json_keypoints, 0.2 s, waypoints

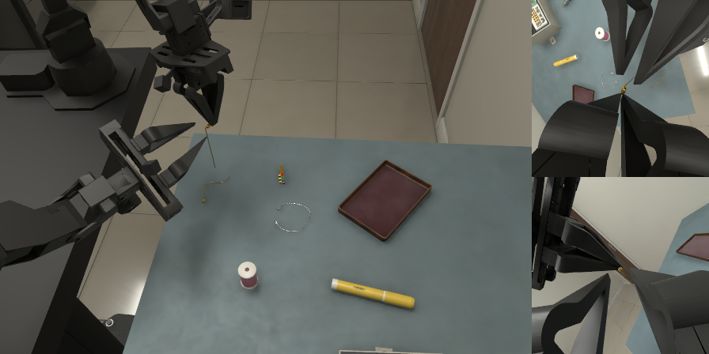R 399 119 204, 69 72 2, 61 -58 -54, 24. L 426 146 217, 24 -17 -96, -69 67 -29, 2. Camera 556 -312 633, -9 63 -77, 100 6 -7
{"right": {"points": [316.0, 32.2, 201.2, 385.6, 131.3, 215.8, 412.9, 105.8, 191.8]}, "left": {"points": [397.4, 167.3, 331.2, 418.4, 153.5, 213.4, 433.3, 139.1, 219.7]}}

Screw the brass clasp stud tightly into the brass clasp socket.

{"right": {"points": [316.7, 31.0, 201.9, 386.2, 130.2, 216.5, 413.5, 104.7, 192.4]}, "left": {"points": [388.3, 161.8, 331.1, 409.4, 146.4, 213.6, 423.1, 133.0, 219.5]}}
